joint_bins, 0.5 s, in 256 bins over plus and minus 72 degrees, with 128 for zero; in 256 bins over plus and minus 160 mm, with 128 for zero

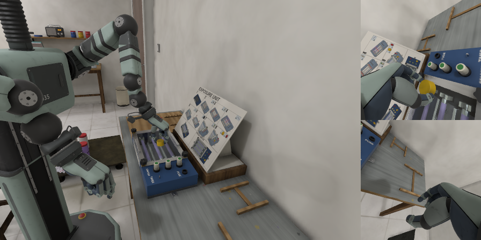R joints 134 55 38 135 51 27 -22, 440 -247 1012, 0 0 -100, 100 0 0, 23, tips 13 15 105, 13 64 106, 6 37 63, -8 34 55. L joints 127 4 27 118 30 25 10, 493 114 958, 0 1 -100, -100 0 0, 16, tips 13 -19 104, 14 -57 105, 5 -38 53, -8 -36 47. Torso joints 808. Base. Camera 684 -552 1376, -15 90 -42, 98 18 4

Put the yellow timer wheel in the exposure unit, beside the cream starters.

128 128 128 128 128 128 128 73 128 128 128 128 128 128 128 128 128 128 128 128 114 102 142 96 141 113 140 4 128 128 128 128 128 128 128 128 128 128 128 128 128 128 128 128
